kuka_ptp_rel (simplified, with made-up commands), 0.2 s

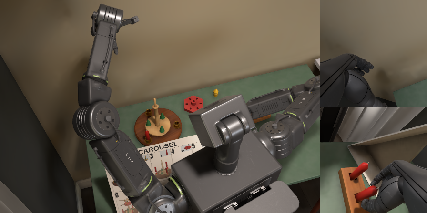R joints 70 75 -110 132 91 -39 -57, 270 -184 67, 0 0 -100, -18 98 0, 18, tips 13 18 105, 13 60 106, 6 36 63, -8 34 55, -18 33 50. L joints 145 16 -120 62 117 -77 38, 581 100 587, 0 0 -100, -100 0 0, 81, tips 13 10 103, 18 -89 104, 3 -90 105, -11 -90 102, -24 -88 86. Torso joints 724. Base. Camera -310 340 1439, 54 -24 -80, -48 -87 -6

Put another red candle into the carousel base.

R: PTP_REL {A1 -0.02, A2 -0.03, A3 0.05, A4 0.03, A5 -0.05, A6 -0.02, A7 0.10}
R: GRIP(9.9)
R: SET_thumb({thumb_x -0.2, thumb_y 5.9, thumb_z -0.3})
R: SET_index({index_x 0.0, index_y -6.0, index_z 0.0})
L: PTP_REL {A1 -0.03, A2 -0.02, A3 0.00, A4 -0.05, A5 0.00, A6 0.00, A7 -0.02}
